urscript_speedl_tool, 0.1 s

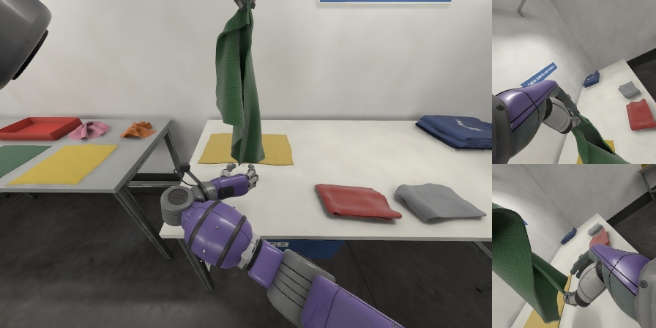R -14 346 390, 19 26 95, 98 0 -19, 38, tips 15 20 124, 21 73 125, 4 73 125, -12 74 121. L -3 -35 449, 31 94 14, -85 34 -39, 0, tips 16 -43 122, 21 -58 125, 4 -57 125, -13 -52 121. Base. Head 0 40. Camera 1288, 0 65 76, 100 0 0

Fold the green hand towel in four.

speedl(in_tool([0.031, -0.010, 0.044, -0.05, -0.01, 0.01]), a=5) # right
rq_move(152) # right
set_thumb([0.000, 0.000, 0.000]) # right
set_index([0.000, 0.000, 0.000]) # right
set_middle([0.000, 0.000, 0.000]) # right
set_ring([0.000, 0.000, 0.000]) # right
speedl(in_tool([0.000, 0.000, 0.000, 0.00, 0.00, 0.00]), a=5) # left
rq_move(255) # left
set_thumb([0.000, 0.000, 0.000]) # left
set_index([0.000, 0.000, 0.000]) # left
set_middle([0.000, 0.000, 0.000]) # left
set_ring([0.000, 0.000, 0.000]) # left
set_base([0.000, 0.000, 0.00])
set_head([0.00, 0.00])
